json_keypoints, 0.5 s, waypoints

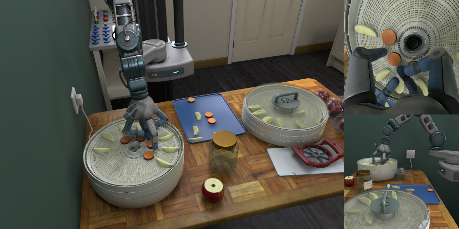R 628 -96 132, 20 6 -98, -94 -26 -21, 38, tips 0 -61 157, 21 0 125, 0 -4 146, -21 0 125. Base. Camera 1352 -114 772, -79 12 -60, 18 98 -5
{"arm": {"points": [604.0, -103.6, 249.6, 654.9, -88.6, 138.2, 600.3, -103.8, 126.2], "thumb": [0.0, -60.7, 157.2], "index": [20.5, 0.0, 124.6], "middle": [0.0, -3.8, 146.5], "ring": [-20.5, 0.0, 124.6]}, "base": [0.0, 0.0, 0.000]}

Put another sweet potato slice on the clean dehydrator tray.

{"arm": {"points": [576.4, -59.9, 294.2, 621.8, -37.3, 181.7, 571.1, -63.3, 170.9], "thumb": [0.0, -61.7, 157.2], "index": [20.5, 0.0, 124.5], "middle": [0.0, -3.5, 146.7], "ring": [-20.5, 0.0, 124.5]}}
